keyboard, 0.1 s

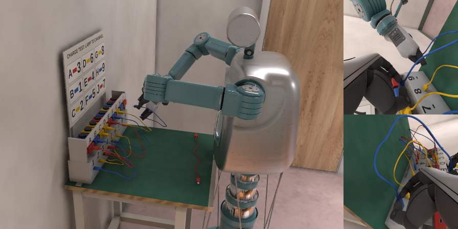R -108 777 1555, -54 83 15, -28 0 -96, 4, tips 18 34 107, 18 59 108, 6 46 62. L -129 672 1459, -58 82 3, -7 -1 -100, 4, tips 18 -34 106, 18 -59 108, 6 -45 63. Base. Camera 847, 2 43 90, 100 -5 0

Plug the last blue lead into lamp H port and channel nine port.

R> a12 f5 s3 q2 x4 L> a9 f9 w8 e2 x4
